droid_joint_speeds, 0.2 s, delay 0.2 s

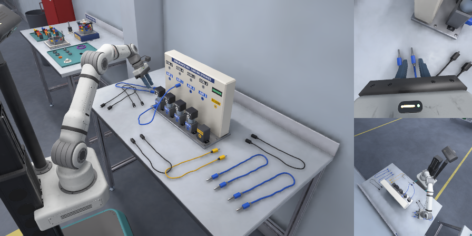R joints -47 43 66 -31 76 104, 583 401 53, 33 -37 -87, -74 -67 0, 30. Torso joints 372. Base. Camera 84 -912 811, 37 72 -58, 89 -46 0

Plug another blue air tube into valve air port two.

[0.01, 0.03, 0.09, -0.03, -0.13, 0.03, 0.73, 0.000, 0.000, 0.000, 0.00]
